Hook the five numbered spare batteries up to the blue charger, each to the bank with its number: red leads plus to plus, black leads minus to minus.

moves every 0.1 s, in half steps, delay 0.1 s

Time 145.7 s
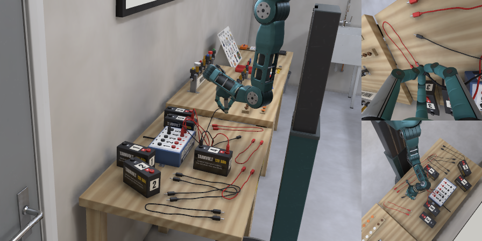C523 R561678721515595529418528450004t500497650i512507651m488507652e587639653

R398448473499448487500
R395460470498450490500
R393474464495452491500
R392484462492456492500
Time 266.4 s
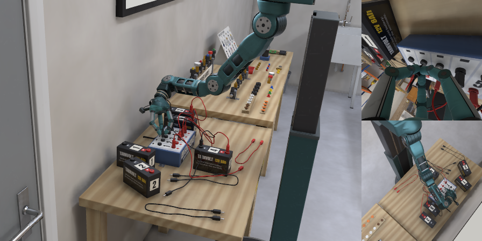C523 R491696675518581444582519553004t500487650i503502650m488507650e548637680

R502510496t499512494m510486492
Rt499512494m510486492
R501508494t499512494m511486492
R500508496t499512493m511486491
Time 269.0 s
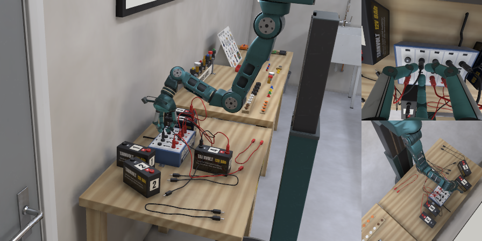C523 R492690672500600500568500574020t500482652i515509652m484509652e564648662

R500502500500500500500
R501500498t500501500
Rt500505500i496498500m504498500
R500500496t500505500
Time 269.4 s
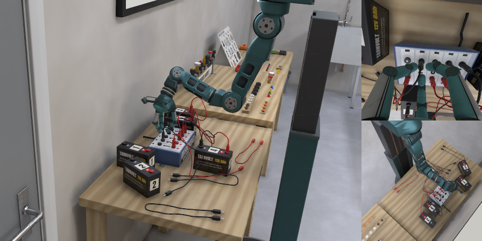C523 R492690672500600500568500574021t500482653i517510652m483510652e564648662

Rt500505500i496498500m504498500
Rt500505500i496498500m504498500
Rt500505500i496498500m504498500
Rt500505500i496498500m504498500
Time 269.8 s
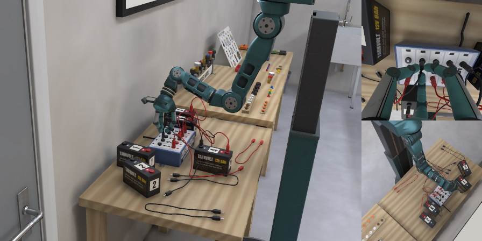C523 R492690671500600500568500574010t500488653i512507653m488507652e564648661

Rt500505500i496497500m504497500
Rt500505500i496497500m504497500
R500506500t500506500i495497500m505497500
R500512500t500502499i495497500m506497499
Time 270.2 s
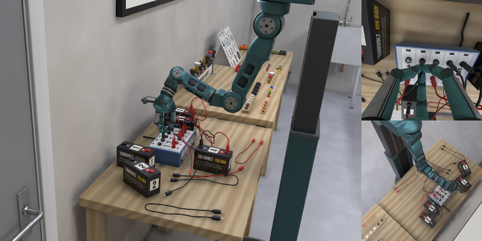C523 R492690671500600500568501574003t500491654i508505653m490506654e564648661

R502518501i494497499m503499498
R502522501i494496499m502499498
R502526501t500508497i495497497m507496497
R502526501t500511495i493496495m511493494
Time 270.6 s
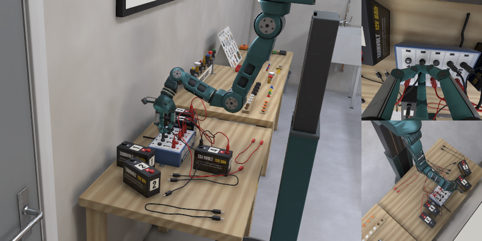C523 R492691671499600500568501574000t500491654i504502652m491505653e564648661

R502526501t500514493i490494493m515491492
hold
hold
hold
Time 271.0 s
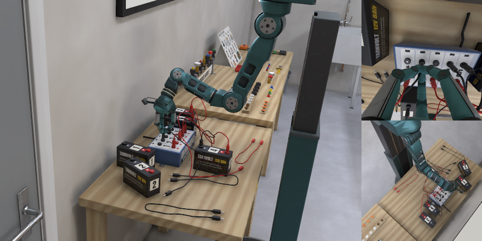C523 R492692672499600500568501574000t500492654i504502651m492504652e564648661

hold
R501502498500500500500t500513494i490494494
Rt500508495i495497496m508495495
R502504496t500497497i505503499m498501498
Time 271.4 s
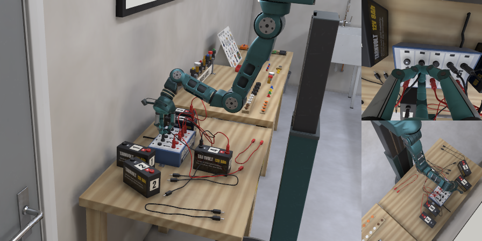C523 R492692672499600500568501574000t500492654i504502652m492504652e564648661

R503502497t500488499i513508501m490506500
R502494496t500487499i514508501m489507501
R501482498t500488500m489506501
R498466499t500496500i505503501m495503501
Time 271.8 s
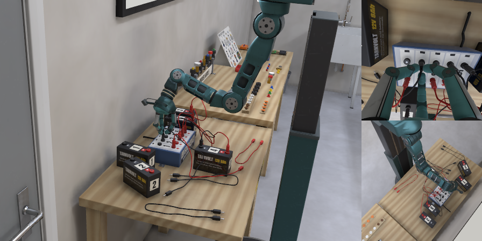C523 R492691671499600500568501574020t500481652i515509652m484509652e564648661

R500450500m499501500
R500430500
R499418497501498503500
R498424480509488515500
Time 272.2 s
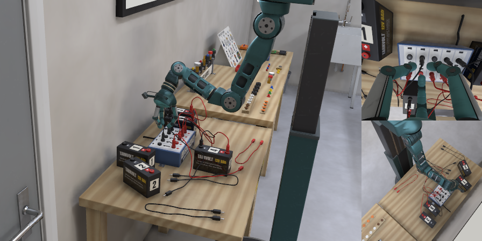C523 R492680671499600500568501574026t500479652i518511653m481511652e561647663

R497442457516478529500
R501462437520468539500
R508474423521460542500
R513490414522456540500
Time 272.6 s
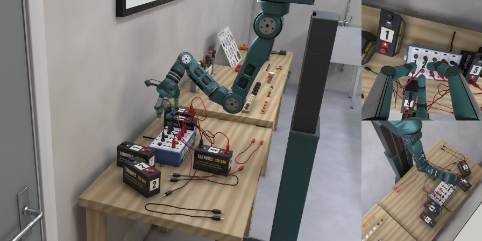C523 R491669662476597509553505585026t500479652i518511653m481511652e570650657

R515504411522454536500
R517520407521450533500
R521530407521450531500
R530546412519452526500
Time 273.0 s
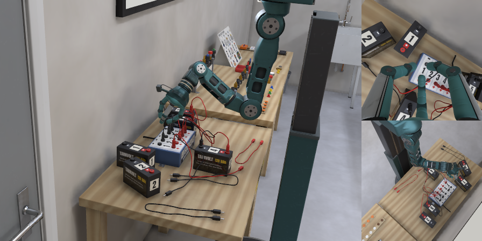C523 R493669646452587512525501597026t500479652i518511653m481511652e582652653

R534560421516456518500
R542576433515460511500
R547582448515466506500
R551590463515470505500
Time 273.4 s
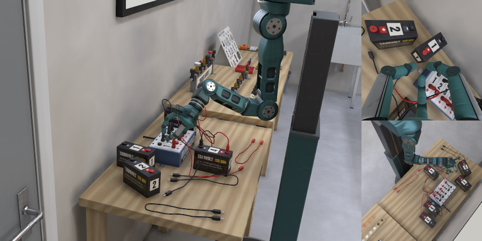C523 R499680629438578505494489599026t500479652i518511653m481511652e597651654

R552592475516472503500
R552594490519474502500
R549590504521476503500
R539572511518482504500
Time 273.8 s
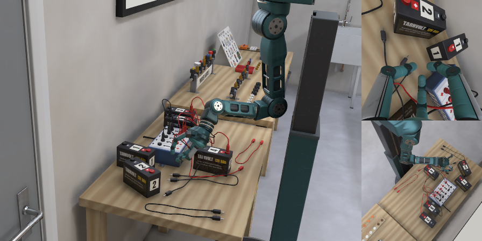C523 R510699623435576502475476594026t500479652i518511653m481511652e606649658

R527548512514488502500
R512522507
R503508503
hold
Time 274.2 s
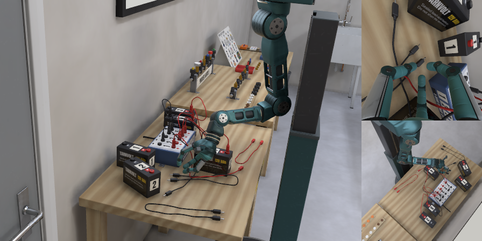C523 R516710625433574503467466588026t500479652i518511653m481511652e610648660

R500500500500500500500
hold
hold
R484510502499502502500
R470520500
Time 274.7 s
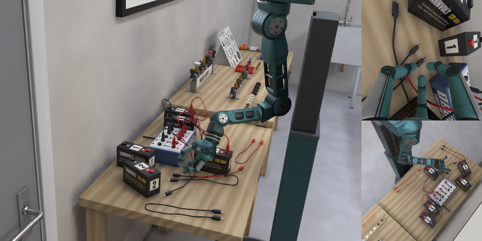C523 R516710625433574503467466588026t500479652i518511653m481511652e609649660

R467532501500502500500
R476538500
R487532501
R496518500
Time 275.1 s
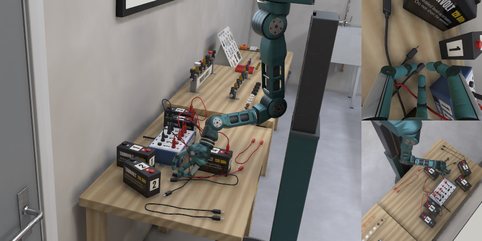C523 R510717626433574504468466589026t500479652i518511653m481511652e603650658

R502510501
hold
Rt500497502
Rm499500501
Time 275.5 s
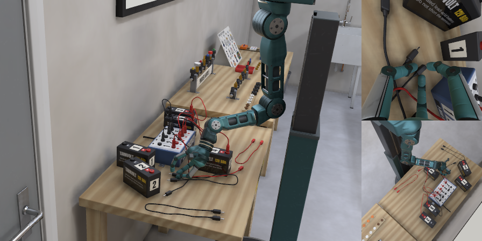C523 R509717625432574504469466589024t500481651i518511653m482510652e603650657

Rt500499502i497498500m501499501
Rt500503501i495497500m503498501
hold
Rt500504501i495497500m504498500
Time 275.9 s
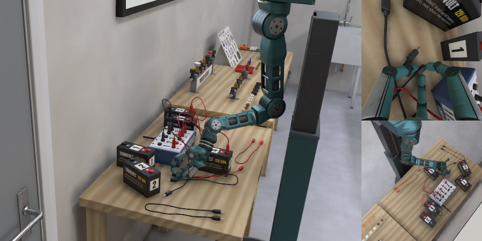C523 R510718625433574504468467589018t500484652i515509653m484509652e603650657

Rt500498501i495497500m500500501
Ri495497499m499500500
Ri495497499
Ri495497500
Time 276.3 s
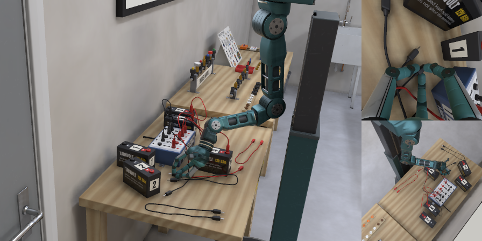C523 R510718625433574504468466589012t500485652i510506653m486508652e603650657

Rt500498501
Rt500501500i497498498m503498499
R502506501t500505498i493496495m507496497
R502498501m508496497
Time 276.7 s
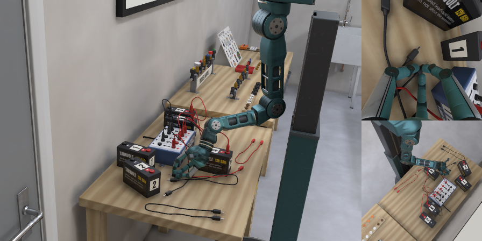C523 R510718625432574504468466589011t500485652i508505653m486508652e603650657

R502490501
R502478501t500505498i494496496m507496496
R500470500t500506498i495497497m508495496
R500472500t500507497i495497497m509495495
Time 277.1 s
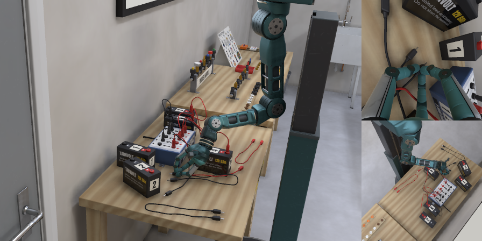C523 R510714626433574504468466589006t500486652i504502649m487508652e604650658

R500482500t500508497i494497497m510494495
R500490500t500508496i494496496m511494494
hold
hold
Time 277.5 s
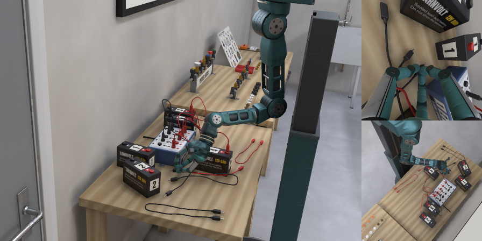C523 R510711626433574504468466589004t500486652i502501649m487508652e605650658

hold
R495478502490508498500
R485452504478516495500
R475424511468522493500
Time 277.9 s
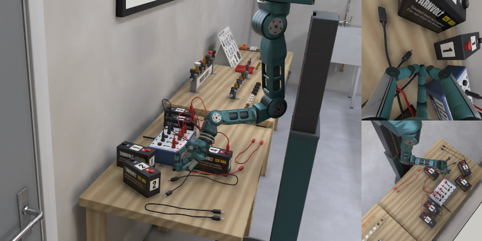C523 R509709626434575503471471591004t500486652i502501649m487508652e605650658

R469408517462526492500
R462402527462528492500
R460406537466528494500t500509496i493496496m513493493
R459414550472530494500t500511495i492495495m514492492
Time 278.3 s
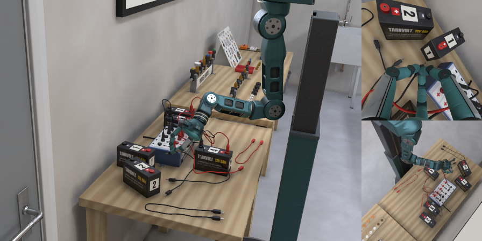C523 R502688631438579494490500600004t500486652i502501649m487507652e601651653

R459424559476530494500t500512494i490494494m516491491
R457436573482530492500t500510495i493496495m513492492
R458450582485532489500t500508496i495497497m511494494
R458466591488534482500
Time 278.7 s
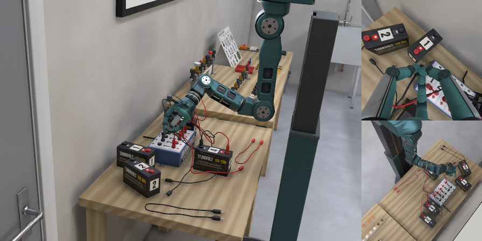C523 R493674645442581495512514598003t500486652i501501649m487507652e590652652

R461482594489534475500m512493494
R467504590485532465500m511494494
R475524577480528456500m512493494
R487534545471520452500t500510495i493496495m513492492
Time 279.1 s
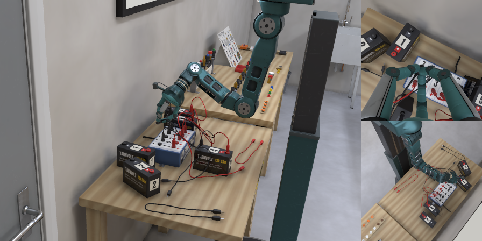C523 R488674662458591497535519592003t500486652i501501649m487508652e577651656

R496536518464514454500t500511494i492495494m515491491
R500534500458508456500t500510495i493496495m513492492
R497532497456506457500t500508496i495497497m511494494
R493536501456504457500
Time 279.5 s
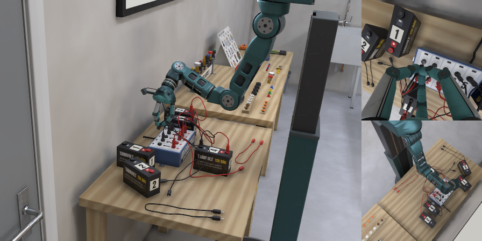C523 R487681665489596474550528582003t500487652i501501649m487507652e562647665

R490540507458504456500
R496536509461504459500m512493493
R502526505465504465500t500510495i493496495m513492492
R505520502477504477500t500511494i492495494m515491491
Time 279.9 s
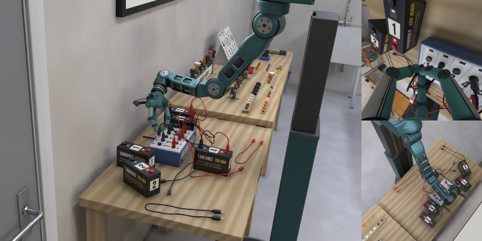C523 R487688665515583447562534571003t500486652i501501649m487507652e548639674

R504518500t500510495i493496495m513492492
R503514499t500508496i495497497m511494494
hold
hold
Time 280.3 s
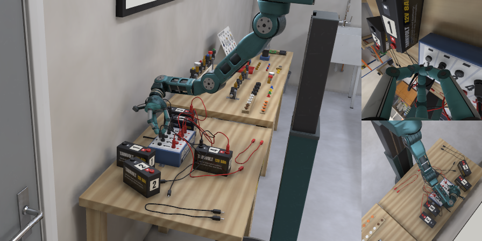C523 R488691665520578441565534568003t500486652i501501649m487507652e542634679

hold
R500504500505500502500
R499506497517500505500
R497510497522500505500
